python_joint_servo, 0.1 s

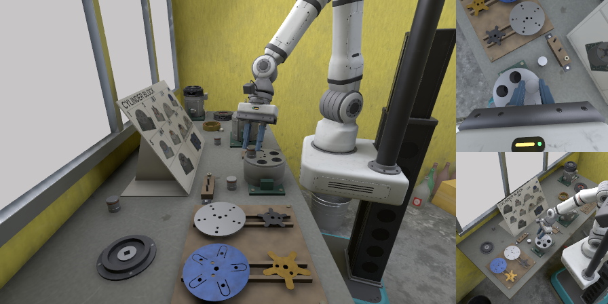R joints -40 3 139 44 25 98, 315 300 107, 5 43 -90, 99 -11 0, 27. Torso joints 435. Base. Camera 179 928 369, 29 -87 -40, -95 -31 -1
arm.servo_j([-0.698, 0.056, 2.421, 0.767, 0.443, 1.718])
arm.gripper.move(0.027)
torso.move(0.435)
base.move(0.000, 0.000, 0.000)

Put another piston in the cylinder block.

arm.servo_j([-0.699, 0.067, 2.426, 0.790, 0.430, 1.693])
arm.gripper.move(0.018)
